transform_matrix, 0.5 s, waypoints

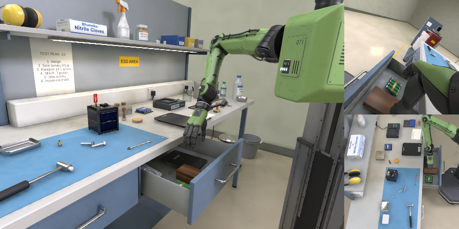R 301 -256 192, -2 4 -100, 70 72 2, 84, tips 15 -3 124, 21 96 126, 4 96 125, -12 97 122. Camera 559 544 532, -17 -95 -26, -99 17 4
matrix: -0.718 0.696 -0.022 0.301 0.695 0.718 0.044 -0.256 0.047 0.017 -0.999 0.192; gripper: 0.084; thumb: 0.015 -0.003 0.124; index: 0.021 0.096 0.126; middle: 0.004 0.096 0.125; ring: -0.012 0.097 0.122

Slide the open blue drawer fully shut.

matrix: -0.745 0.667 0.012 0.294 0.661 0.737 0.139 -0.254 0.084 0.112 -0.990 0.187; gripper: 0.060; thumb: 0.015 0.011 0.124; index: 0.021 0.084 0.126; middle: 0.004 0.084 0.125; ring: -0.012 0.085 0.122
